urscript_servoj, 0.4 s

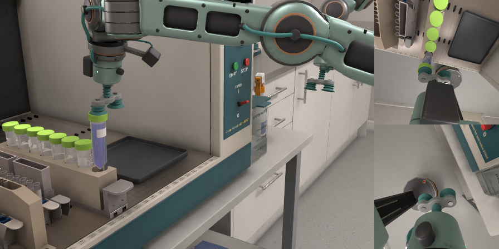R joints 143 16 50 112 23 -35 120, 458 -11 152, -1 38 -93, 98 -18 -8, 40. L joints 118 24 -15 25 -51 -79 25, 700 477 193, 16 -4 -99, 2 -100 4, 0. Torso joints 605. Camera 89 1086 447, 54 -78 -32, -82 -57 -2
servoj([2.4924, 0.2757, 0.8675, 1.9610, 0.4007, -0.6082, 2.0963]) # right
rq_move(0) # right
servoj([2.0570, 0.4147, -0.2573, 0.4339, -0.8961, -1.3772, 0.4397]) # left
rq_move(255) # left
set_torso([0.605])

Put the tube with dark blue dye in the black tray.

servoj([2.4928, 0.2770, 0.8671, 1.9622, 0.4005, -0.6077, 2.0957]) # right
servoj([2.1235, 0.3203, -0.4433, 0.5621, -1.1194, -1.1732, 0.6907]) # left
